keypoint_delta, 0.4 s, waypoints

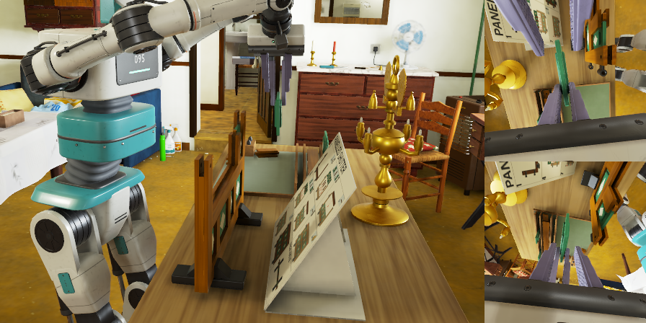R 92 185 1278, 8 84 54, -100 4 9, 38. L 104 239 1363, 4 100 -8, -100 4 8, 17. Base. Camera 546, 1 29 96, 100 -3 0

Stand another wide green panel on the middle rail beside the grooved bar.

R508558532504500498495500499 L500500501517499498484501501 B500500500
